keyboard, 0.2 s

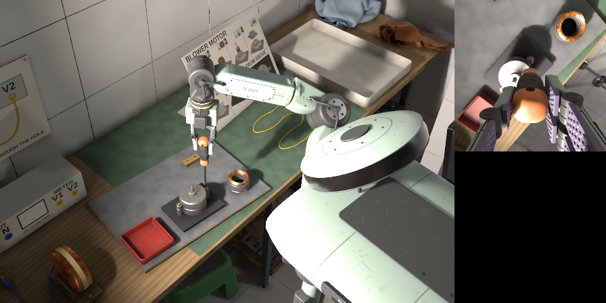R -66 1040 1097, 0 100 -1, 99 0 -13, 31. Base. Camera 2148, 0 70 72, 100 0 0

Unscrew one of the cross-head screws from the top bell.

> d1 e3 x9
